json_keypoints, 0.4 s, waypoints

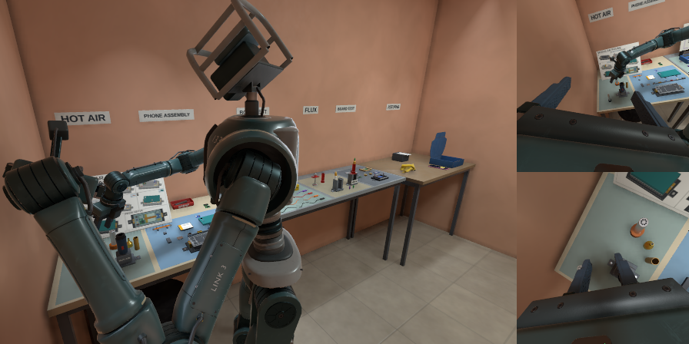R 573 -208 166, 44 -13 -89, -40 -92 -6, 42. L 422 174 473, 44 -86 -25, -85 -31 -43, 110. Base. Camera 92 691 637, -11 -95 -29, -99 12 0
{"right": {"points": [520.7, -192.1, 272.5, 585.8, -179.5, 167.7, 561.1, -236.7, 164.1]}, "left": {"points": [369.6, 277.5, 503.1, 367.0, 154.1, 444.9, 477.6, 194.2, 500.2]}, "base": [0.0, 0.0, 0.000]}

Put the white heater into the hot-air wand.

{"right": {"points": [548.9, -124.3, 243.2, 607.3, -103.0, 135.9, 596.6, -164.4, 136.0]}, "left": {"points": [370.1, 278.0, 502.8, 367.5, 154.5, 444.8, 478.1, 194.6, 500.0]}, "base": [-0.1, 0.0, 0.000]}
